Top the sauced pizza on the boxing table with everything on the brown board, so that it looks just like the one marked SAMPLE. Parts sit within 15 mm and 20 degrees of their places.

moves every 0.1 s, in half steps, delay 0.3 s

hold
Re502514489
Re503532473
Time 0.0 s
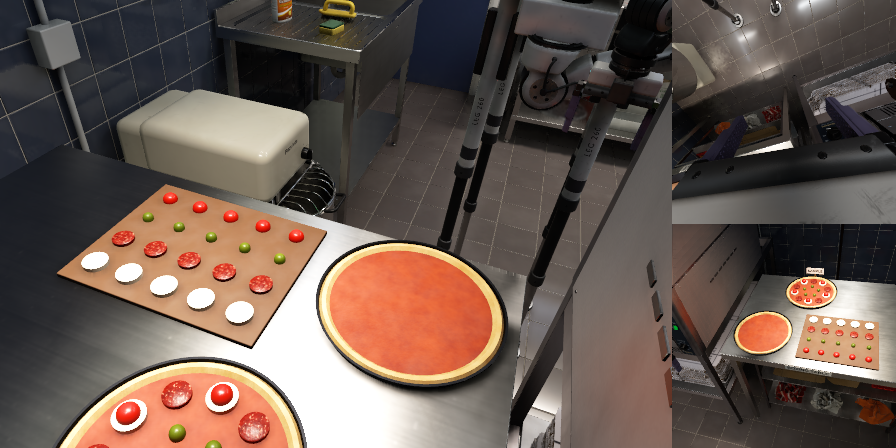C538 R633606452500600501586501449110e709572494

Re502546462
Re501538467
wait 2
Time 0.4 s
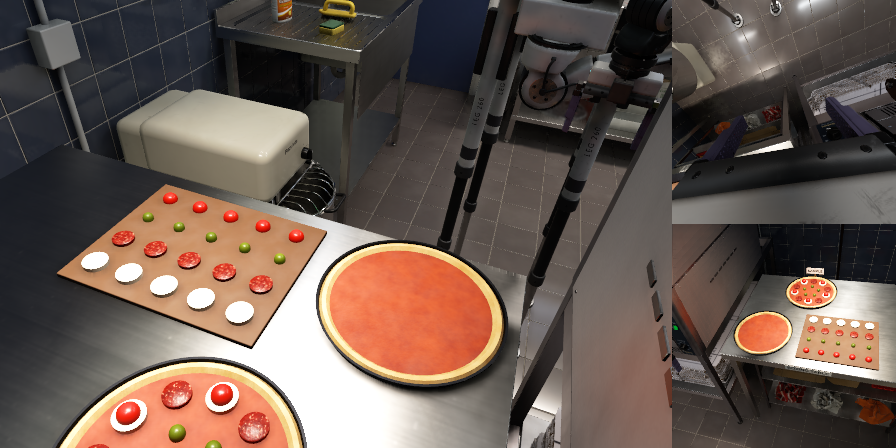C538 R633606452500600500586500449110e709575491

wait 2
B501500499
B506498496
B516495490
B528491482
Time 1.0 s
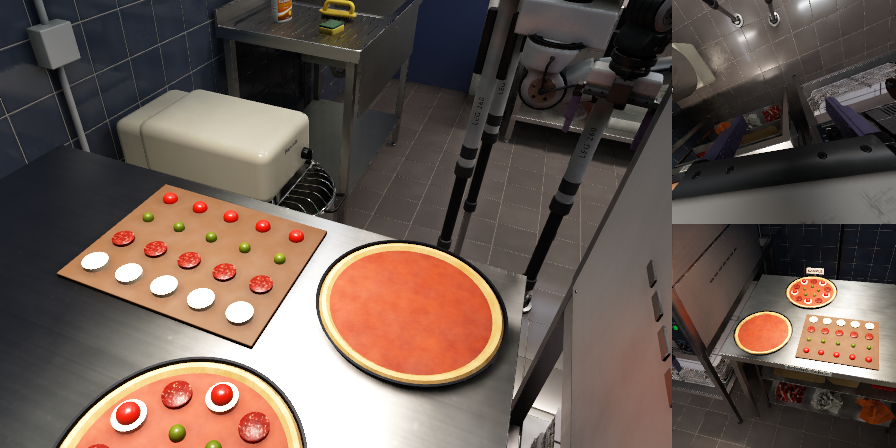C538 R633607452500600501586500449110e709579487

B540487475
B549484469
B556481464
B561479460
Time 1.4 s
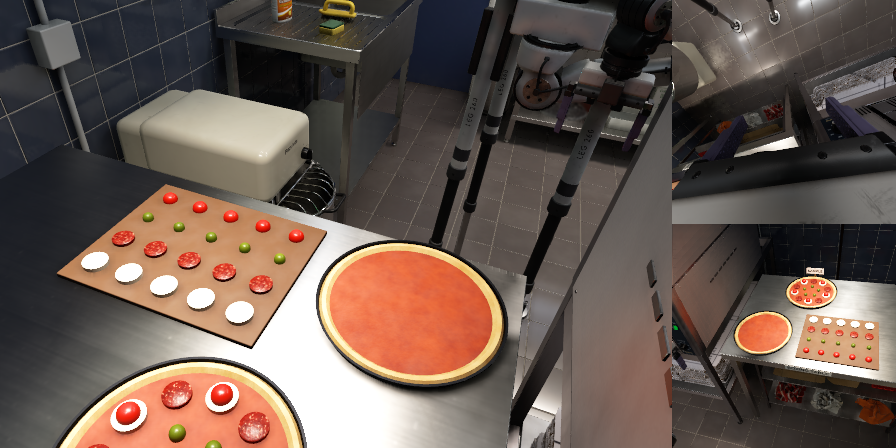C538 R626606449500600500585501447110e702579482

B565477458
B567476457
B567476456
B565478458
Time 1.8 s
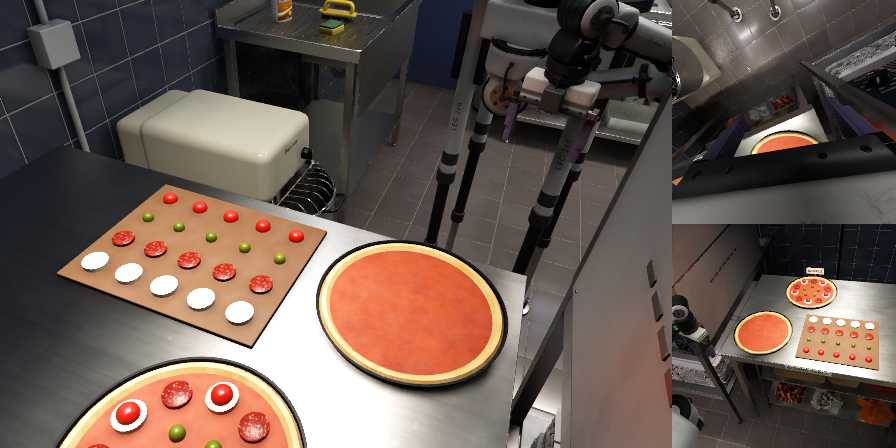C538 R595606438500600501579501439110e675579464

B560480461
B553482465
B545484470
B536488476
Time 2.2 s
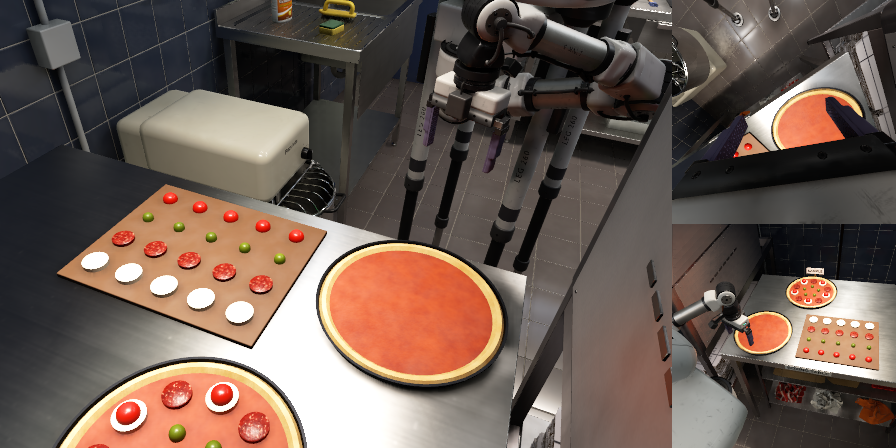C538 R556607430500600501571500430110e639579446

B526492484
B514496491
hold
hold
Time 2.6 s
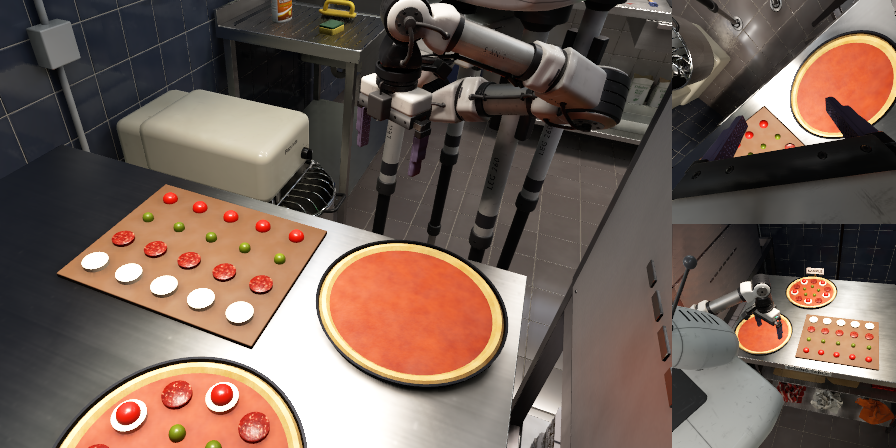C538 R528607427500600501565500424110e612579435

hold
hold
hold
hold
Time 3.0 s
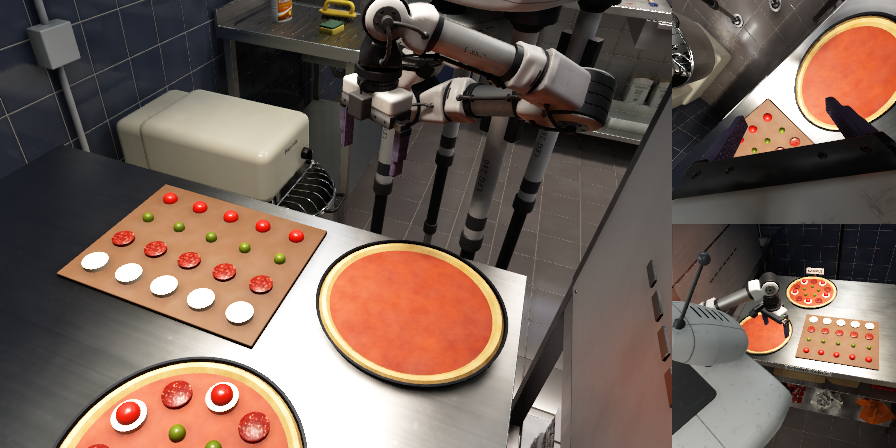C538 R523606426500600501563500423110e607579434

hold
R481504497500496500460
R460506492500492500460
R436510488500488500460
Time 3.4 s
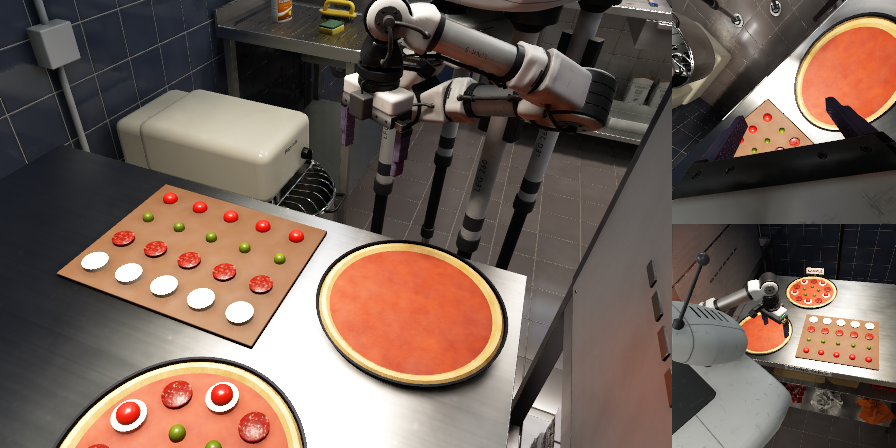C538 R523606426500600501563500423110e607579434

R418514486500488500500
R403516483500488500460e421466464
R395516480499490502466
R392516481499488502500
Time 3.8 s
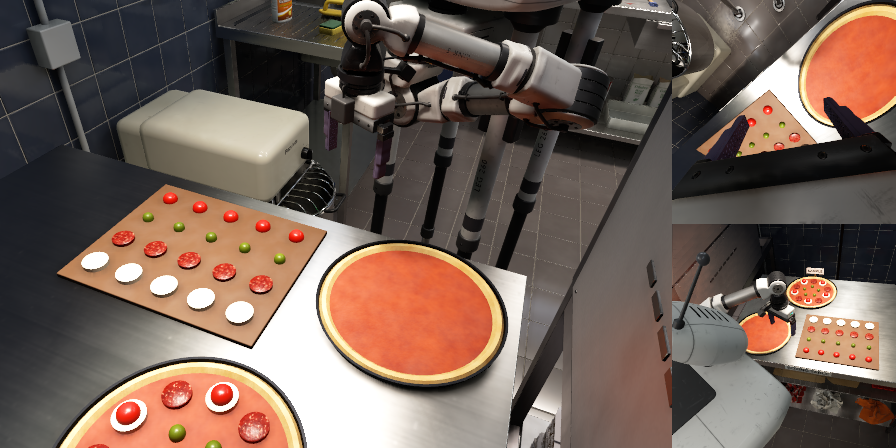C538 R514608424500600501568500427098e601577430

R390518481499488502500
R390518481499488502500e396504461
R391518480499490502500e394522460
R391518480499490502500e393520469
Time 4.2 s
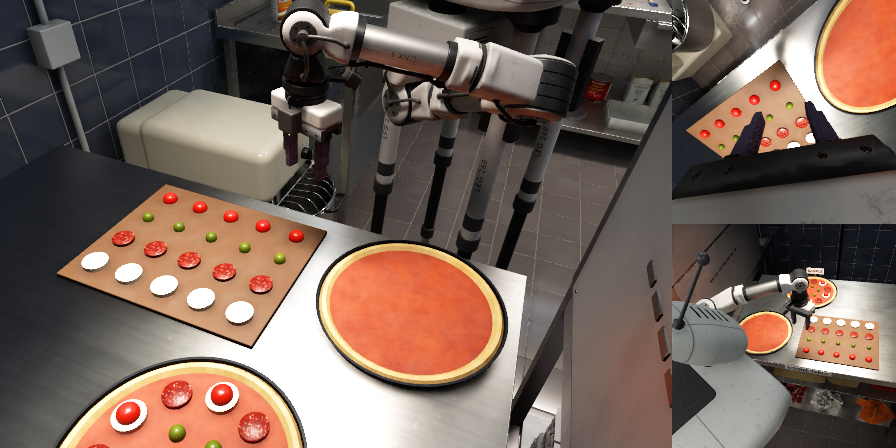C538 R493611421501600501574500433056e584571423

R391518480499488502500
R390518481499488502500
R392518481499488502500
R391518480499490502500
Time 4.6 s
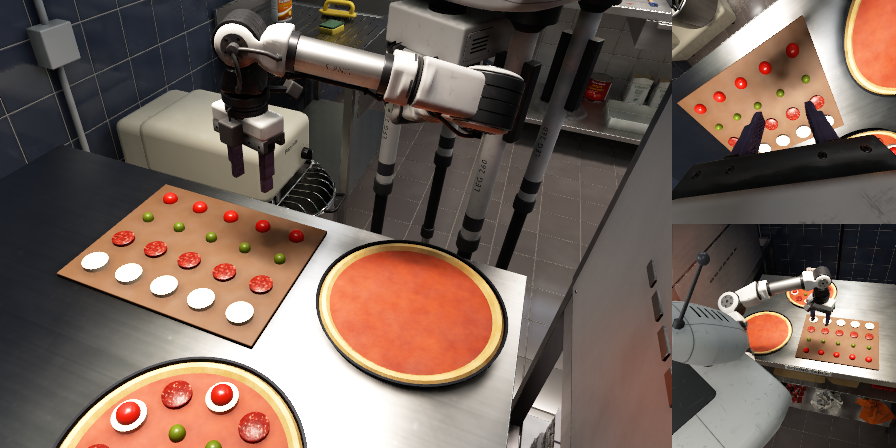C538 R471615416501600501579500438056e562573415

R391516480499488502500
R390518481499488502500
R391518480499488502500
R391520480499490502500
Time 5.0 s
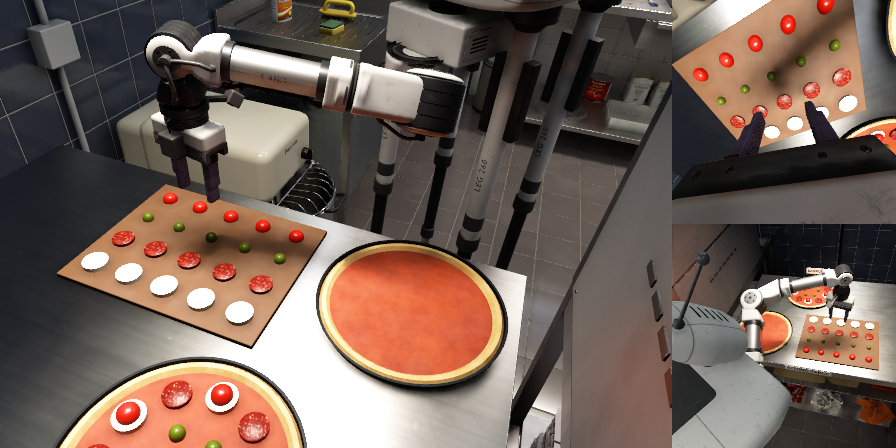C538 R449619413500600501583500445056e541574415

R391522480499490502500
R392526481499488502500
R397528481500488500500e382526565
R410530483499488502500e392524567
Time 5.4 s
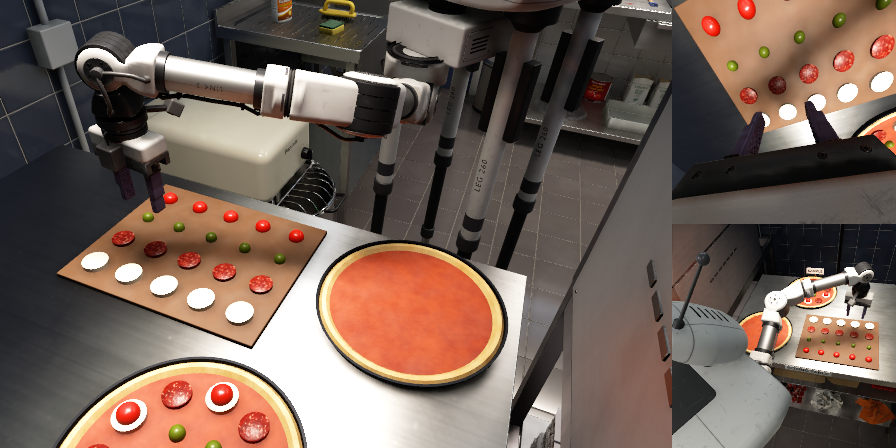C538 R427622409500600500588500452056e518578419

R425528486499490502500
R449528490499490502500
R468524493499492502500
R484520494
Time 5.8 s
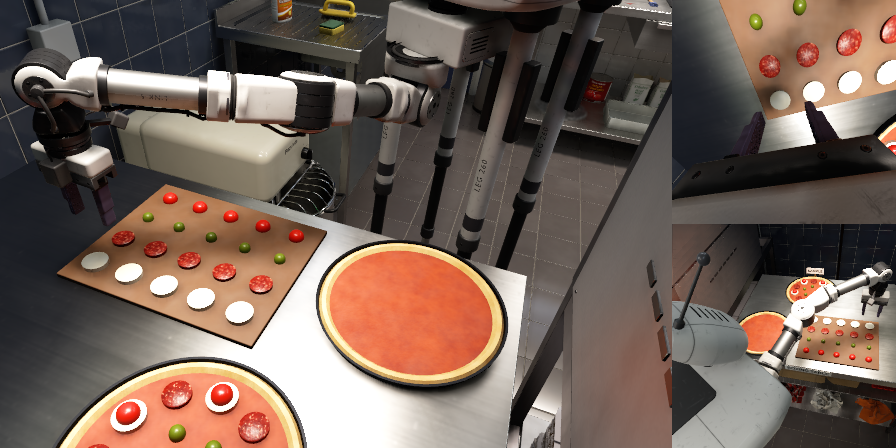C538 R408628405500600501591500459056e494583431

R493512496
hold
R498504499500498500500
R500502500
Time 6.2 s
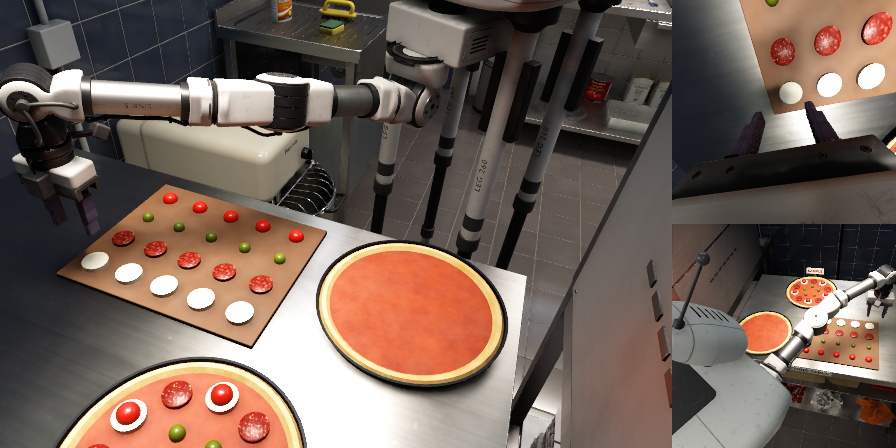C538 R402632404500600500593500463056e484588440

hold
hold
R500500500
hold
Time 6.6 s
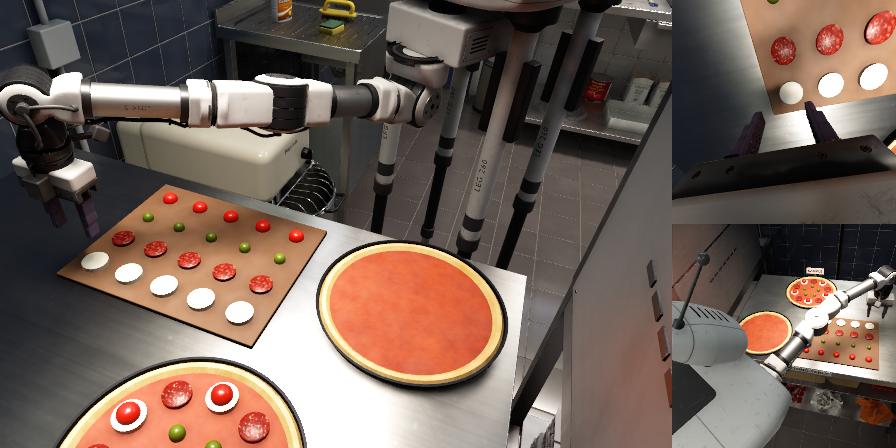C538 R402633404500600500593500464056e483589440

hold
R504520498
R509542497
R513562495
R513564495
R511552495
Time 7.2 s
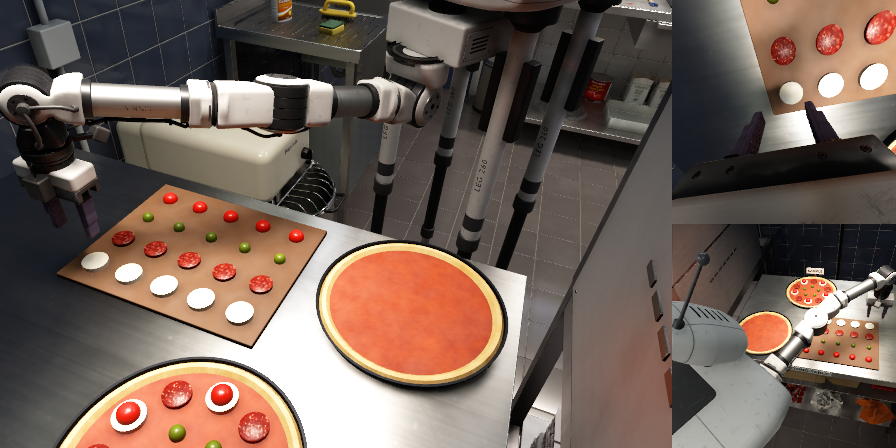C538 R402634404500600500593500464056e484589439

R507532497
R503512499
hold
hold
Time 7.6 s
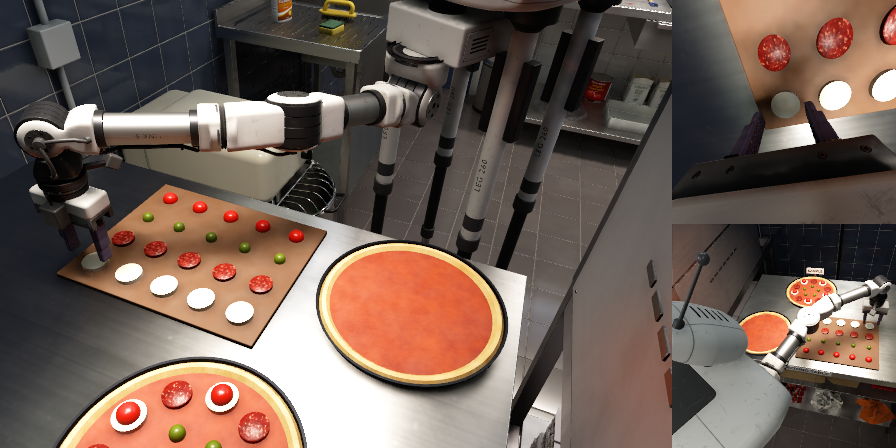C538 R405646403500600500593500464056e490593432

R500514500500500500497
R499524502
R500524500
R500512500
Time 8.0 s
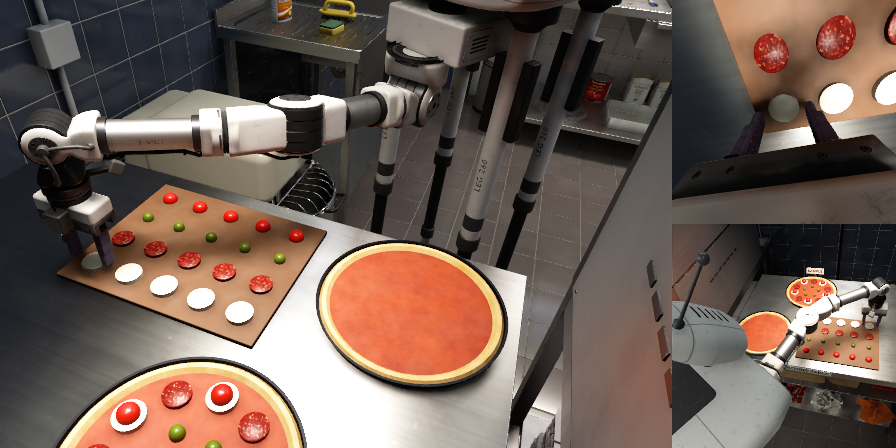C538 R405648403500600500593500464056e491594431

hold
R500502500500500500497
hold
R498500499500500500497
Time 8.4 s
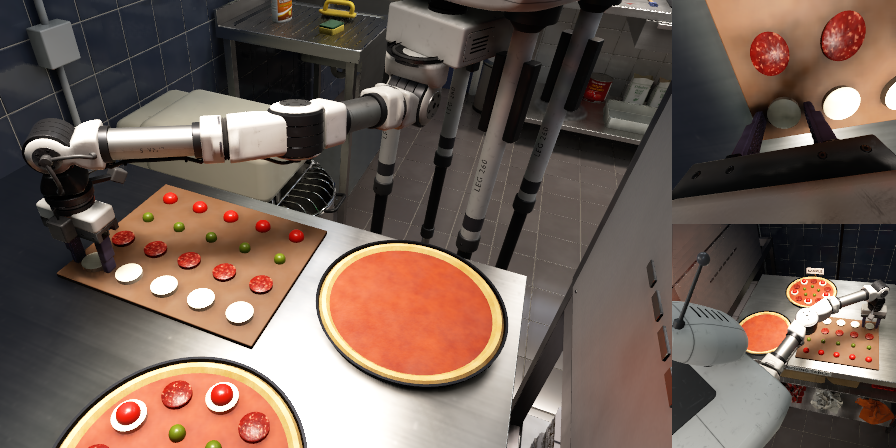C538 R405652403500600500593500464053e491596430

hold
R500500500500500500497
hold
R500500500500500500497
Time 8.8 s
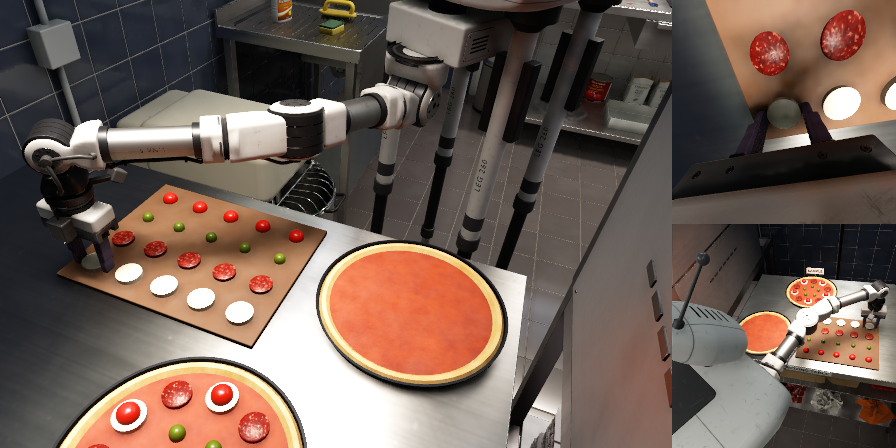C538 R405652403500600500593500464048e491596430

hold
R500500500500500500497
R500484500
R502464501500500500497
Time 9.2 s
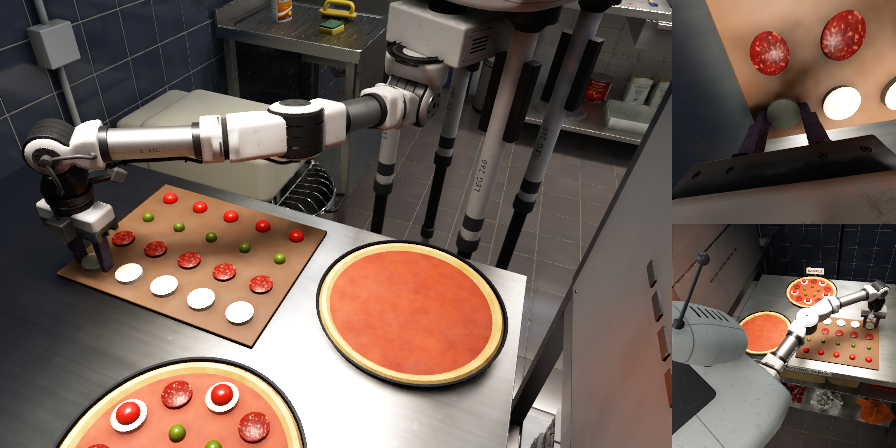C538 R405652403500600500593500464043e491596430

R526456498500500500497
R559464491500500500497
R592476485500500500497
R608486483
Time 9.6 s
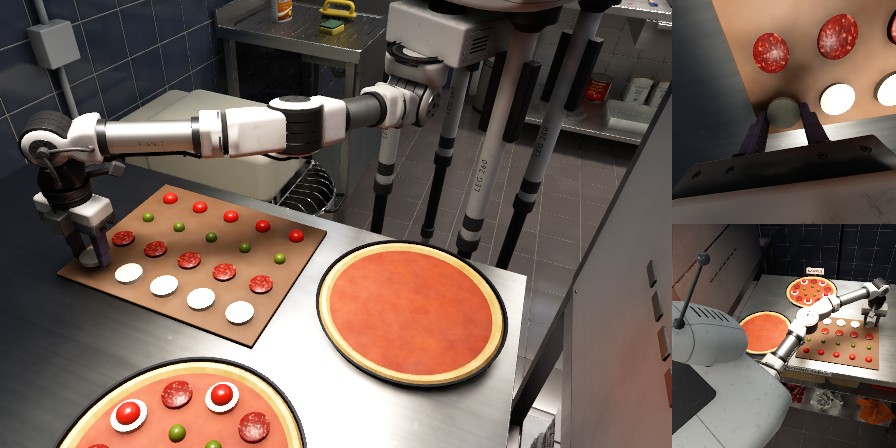C538 R405647403500600500593500464043e491594431

R617492484500500500497
R619496484
R619498484
R618500483
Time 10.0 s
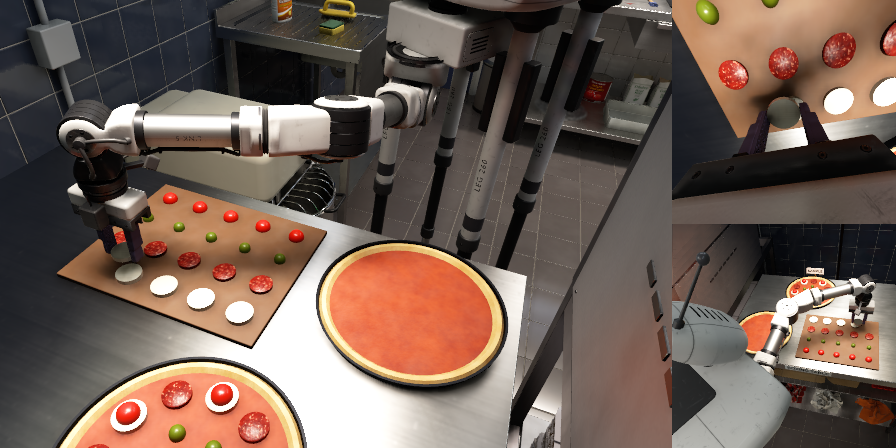C538 R423643400499600500593500464042e509588420

R618502483
R618502483e611482493
R619502484e611484500
R619500484
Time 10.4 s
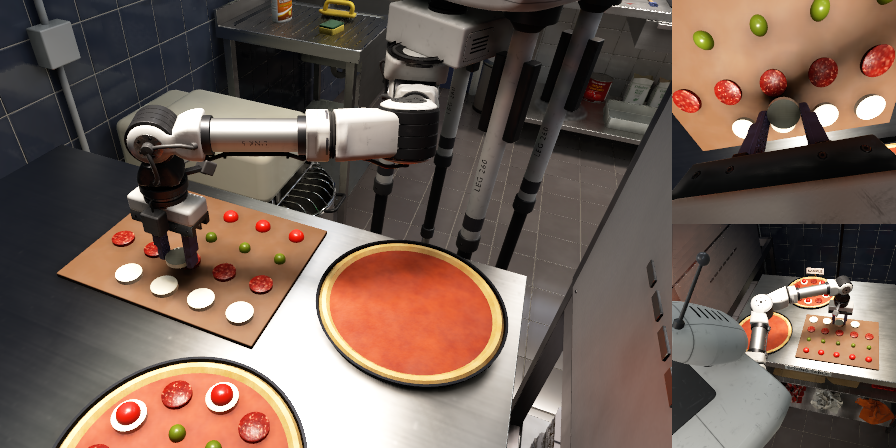C538 R447642397499600500593501464042e534584412

R619500484501500498500
R618500483
R618502483
R618502483
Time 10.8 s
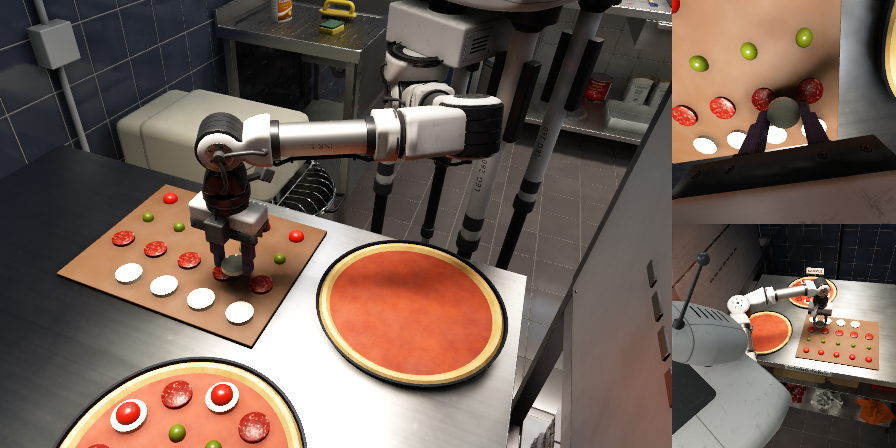C538 R471642394499600500593501464042e557582411

R618502483
R617500484
R617500484
R618500483
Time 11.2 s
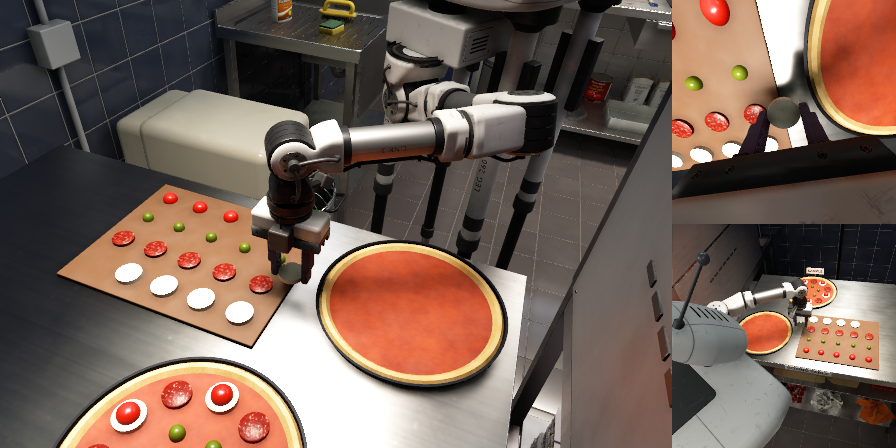C538 R494642390499600500593501464042e578581416

R618500483
R617500484
R618502485499500497500
R617502484e564502560
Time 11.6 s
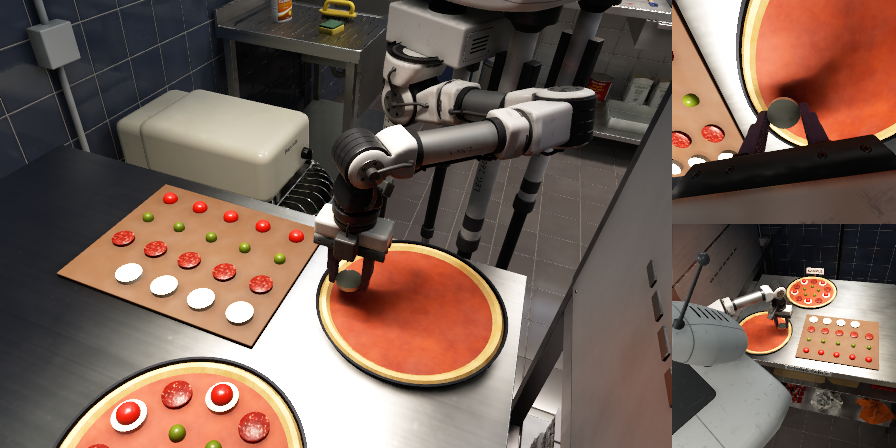C538 R518642387499600500593501464042e598583425

R618502483
R615504483
R604506485
R587510489
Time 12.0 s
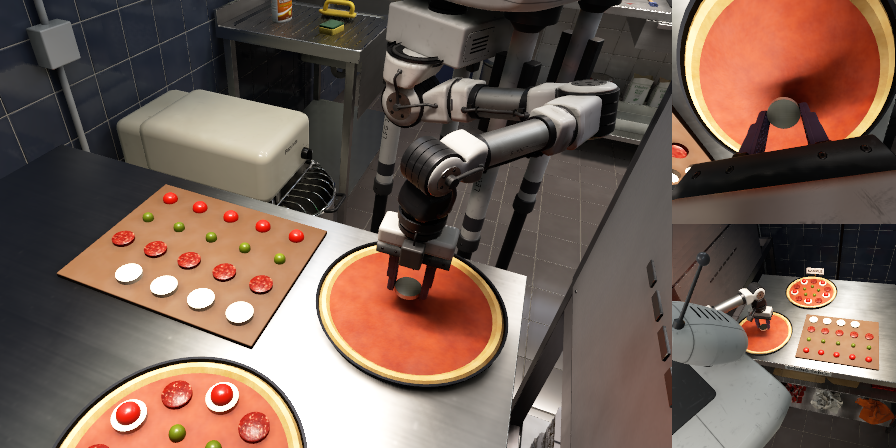C538 R542643384500600500593500464042e612585437

R563512492
R543512493
R525510495
R513508499
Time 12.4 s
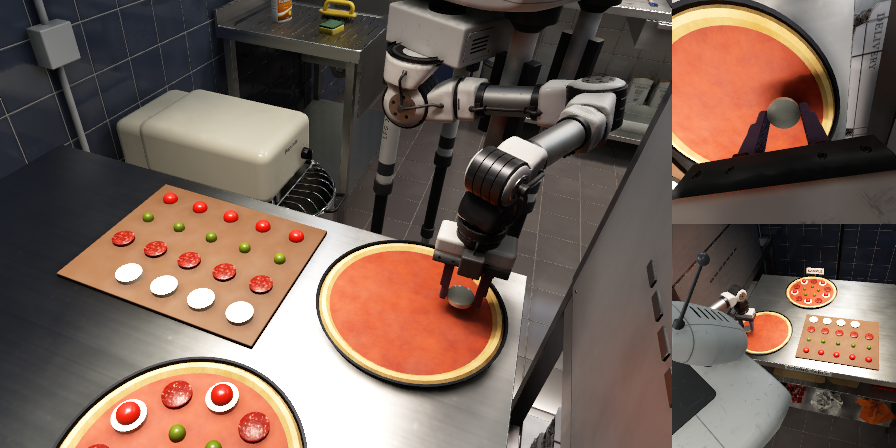C538 R561644382500600500593500464042e622587447

R504506501
R502504501
hold
hold
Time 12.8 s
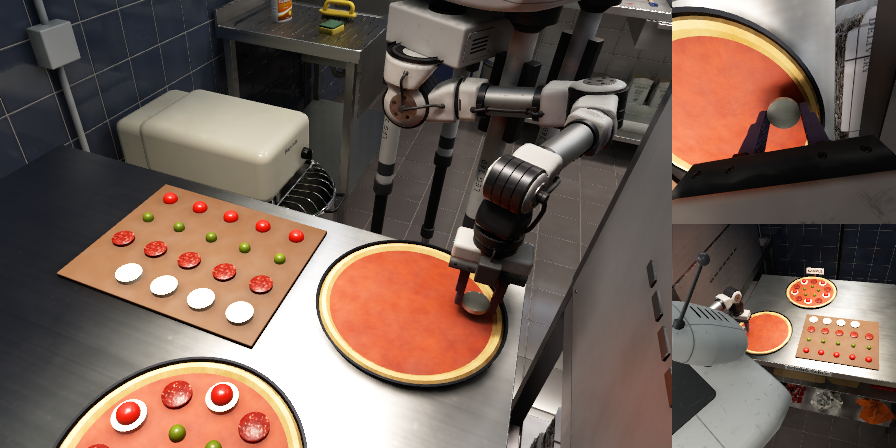C538 R566646381500600500593500464042e624589450

R500500500
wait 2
R499512504
R497522508
R497522508
R498512503500500500509
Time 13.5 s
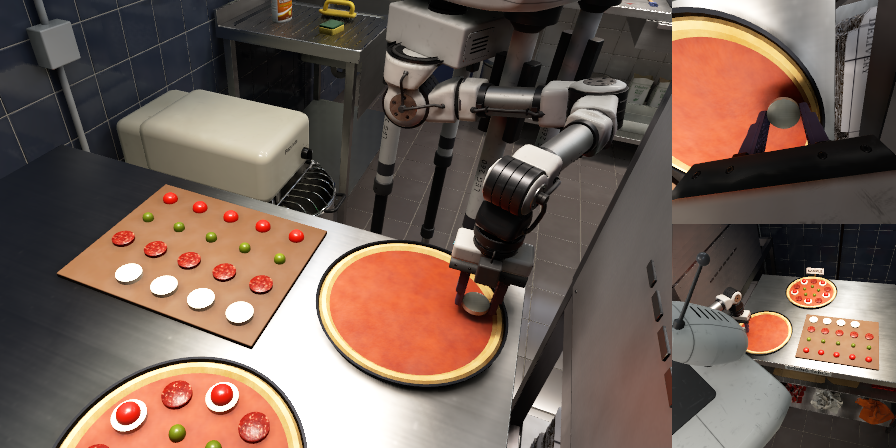C538 R566647381500600500593500464042e624589450

hold
hold
hold
hold
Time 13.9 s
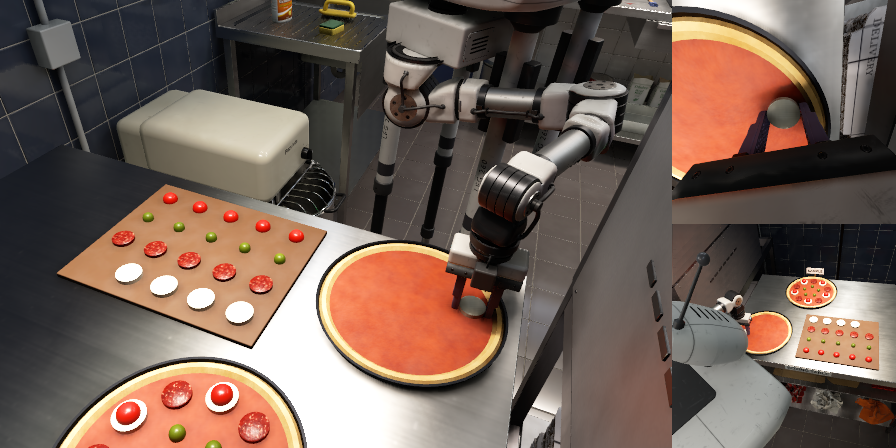C538 R566650382500600500593500464042e625590450

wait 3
R500480500
R494460501500500500505
R466456504
R432468508
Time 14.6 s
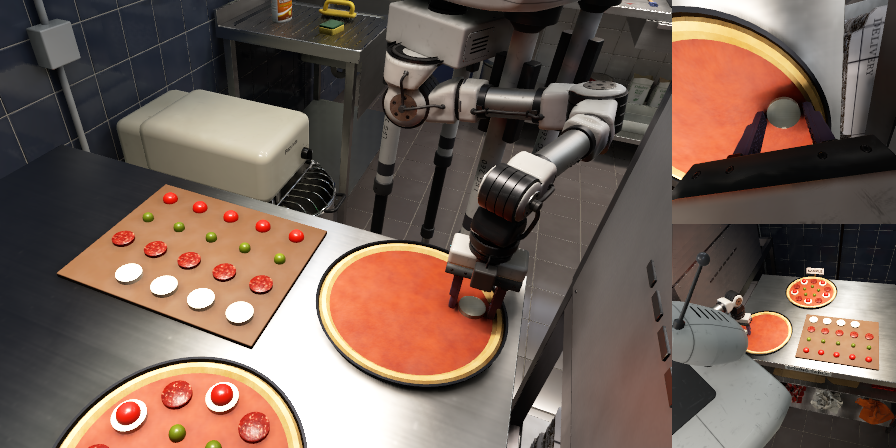C538 R566650382500600500593500464051e625590450

R403480507
R390488510
R384494511
R384498511
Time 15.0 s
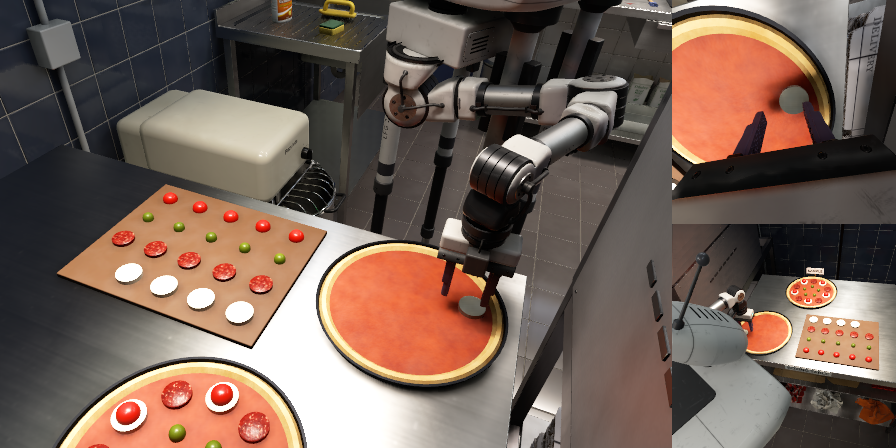C538 R559643383500600500593500464055e622586448

R384500511
R386500512
R386498512e425486447
R386500512e419490448
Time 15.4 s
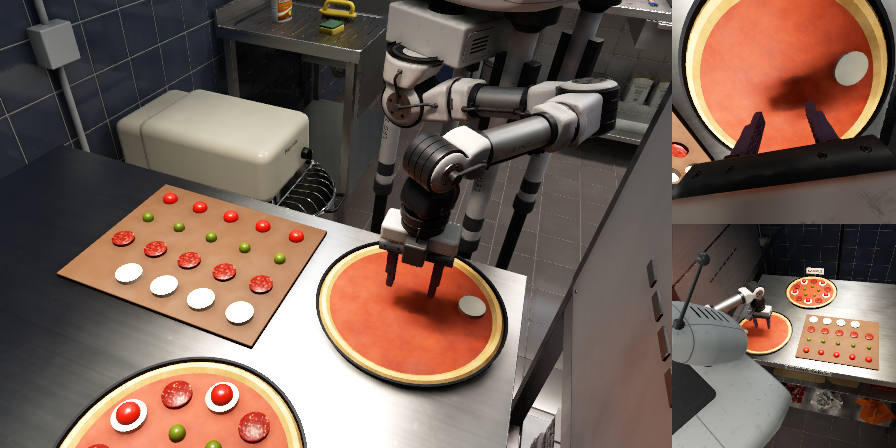C538 R537641385500600500593499464056e611584436

R384500511e414490452
R384500511
R384498511
R386500512
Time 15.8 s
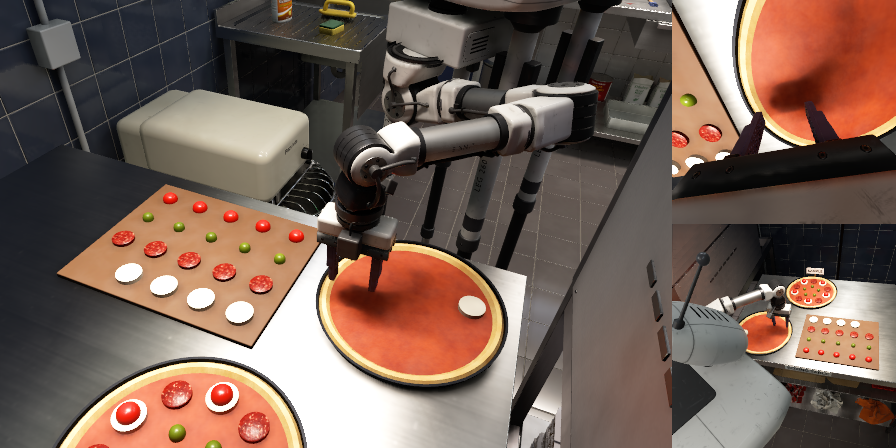C538 R514641387501600500593499464056e595581424

R386500512501500503500
R386500512
R387500511
R384500511
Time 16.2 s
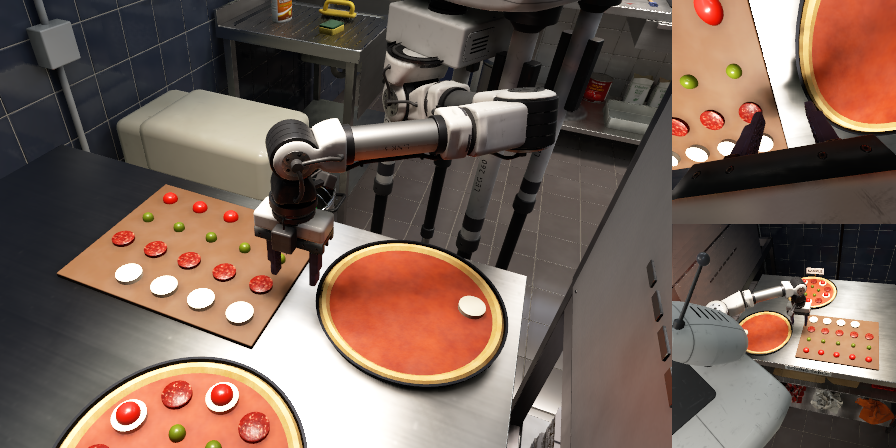C538 R490641389501600500593499464056e576581416

R384500511
R384500511
R386500512
R386504512
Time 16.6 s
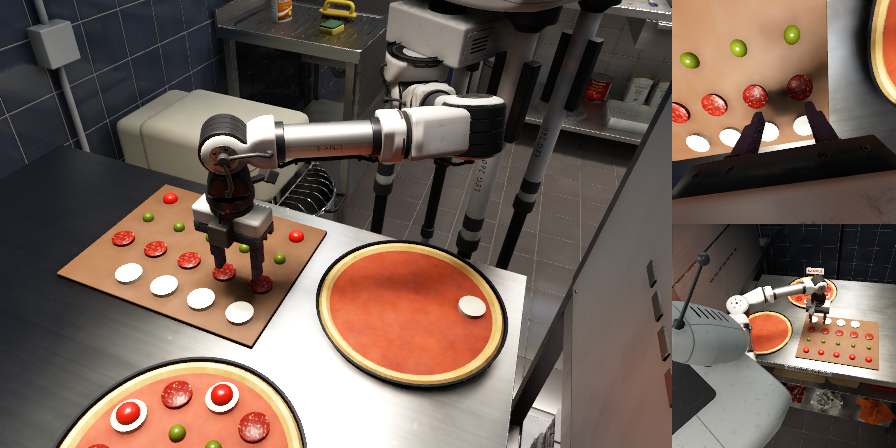C538 R467641392500600501593500464056e555582411

R387508511
R390512510
R405518509
R428522507
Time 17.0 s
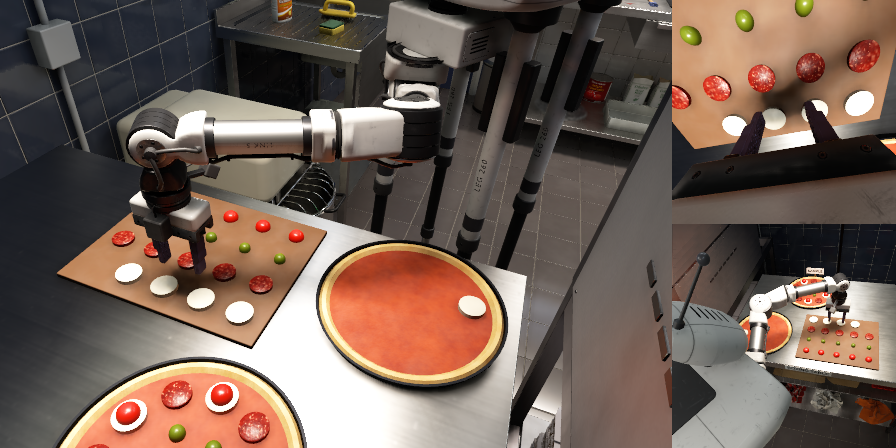C538 R444641394500600501593500464056e532584412

R457522503
R478520500
hold
R498504499
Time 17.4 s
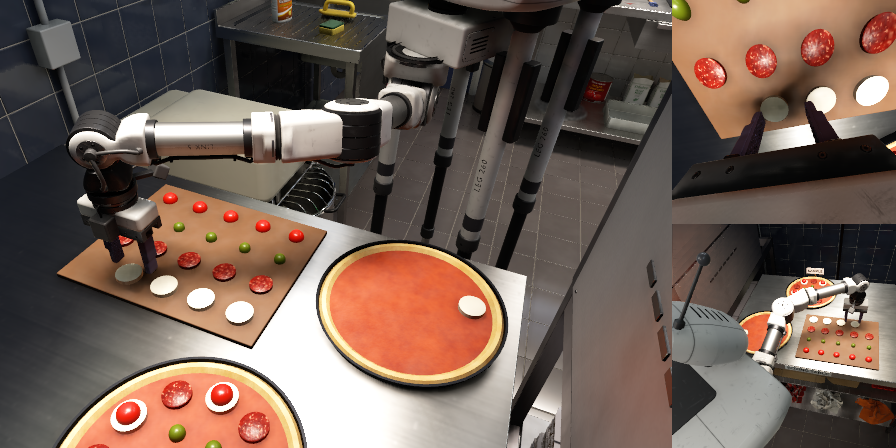C538 R425645396501600500593500464056e512589418

hold
hold
R500514500500500500497
R502526501
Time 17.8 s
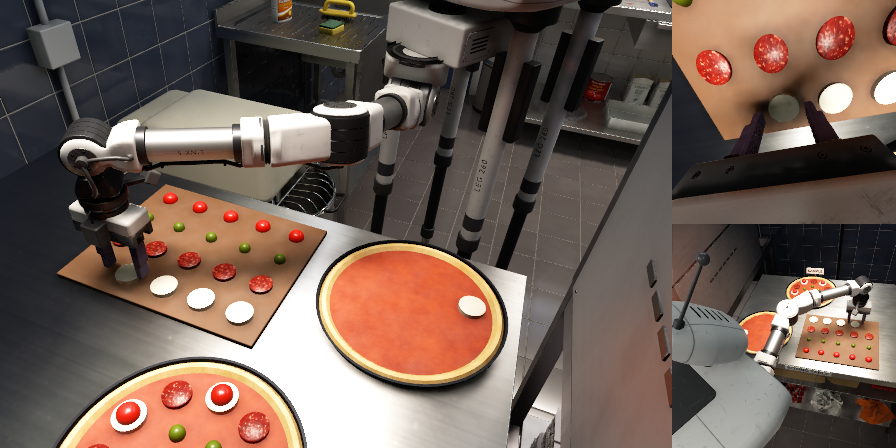C538 R422647396500600500593500464056e509591419

R503526499
R501514498500500500497
hold
R500502500500500500497
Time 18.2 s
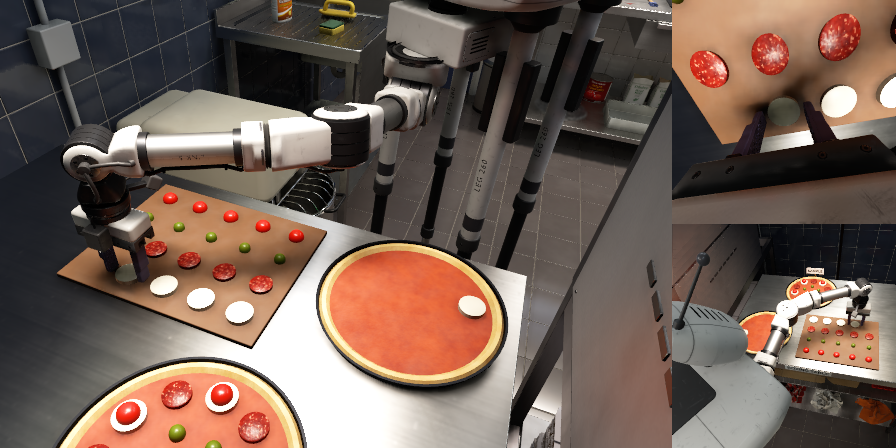C538 R422651396500600500593500464053e509592419

hold
R500500500500500500497
hold
R500500500500500500497
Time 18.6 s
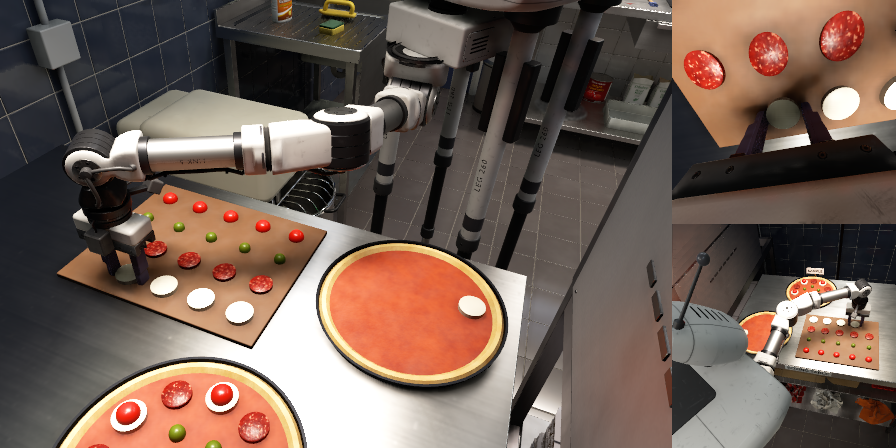C538 R422652396500600500593500464047e509593418

hold
R500490500500500500497
R500472500500500500497
R515458496500500500497
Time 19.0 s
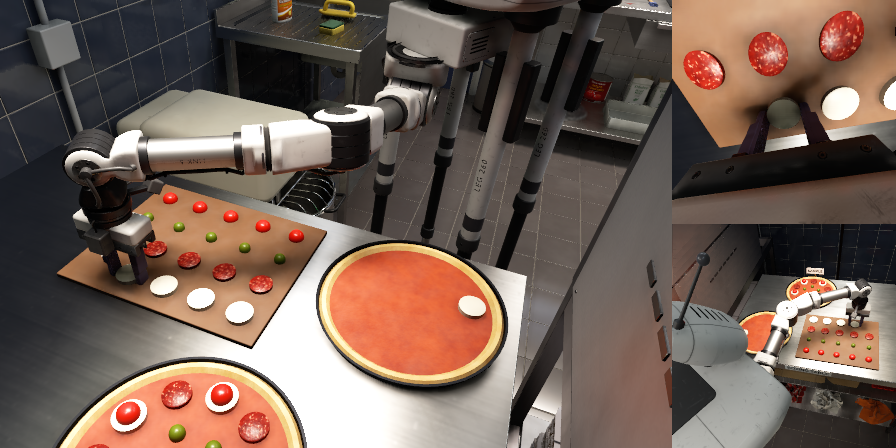C538 R422652396500600500593500464043e509593418

R544460489500500500497
R575470478500500500497
R594480472
R605490469500500500497
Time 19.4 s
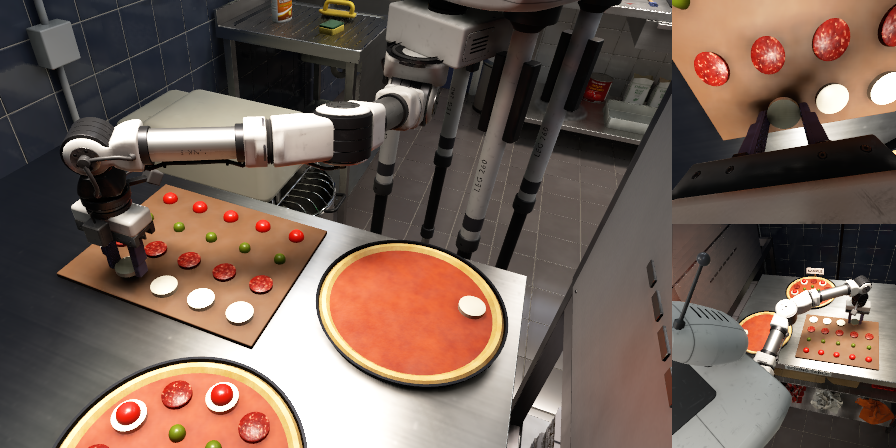C538 R424646396500600500593500464042e510590419

R608496469
R609498467e604484485
R609498467
R609500467
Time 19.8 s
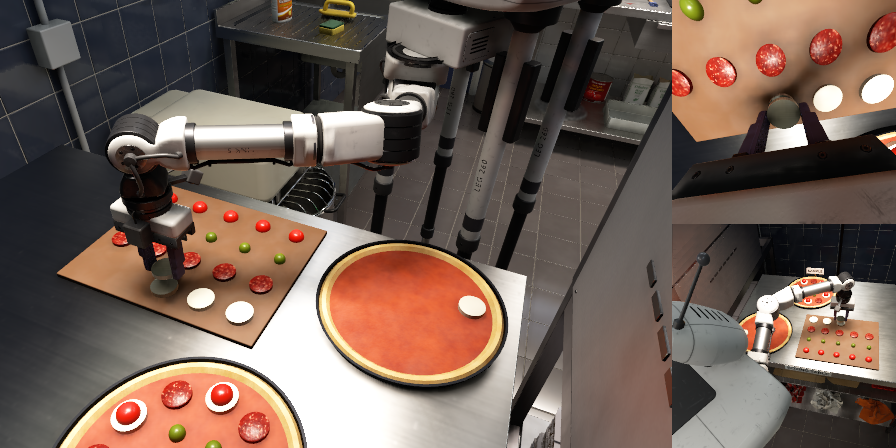C538 R443642390500600499593500464042e528586413

R609500467
R607500466
R609500467
R608500469
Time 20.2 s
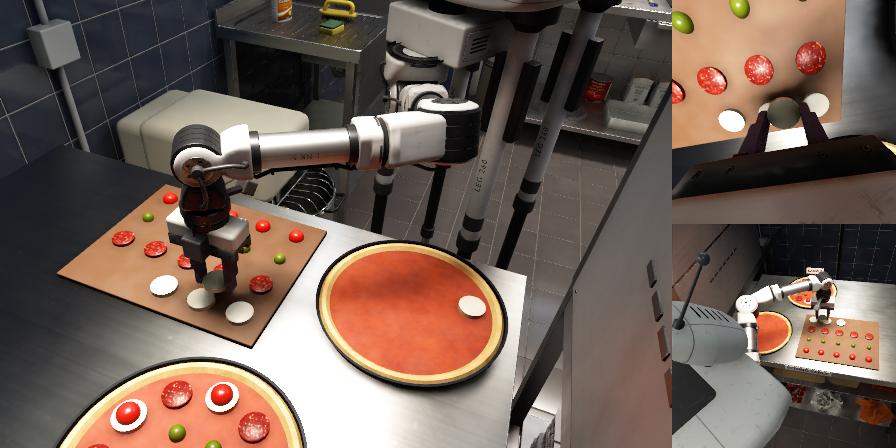C538 R465642384499600500593500464042e549584411

R608500469
R608500469
R609500467
R609500467
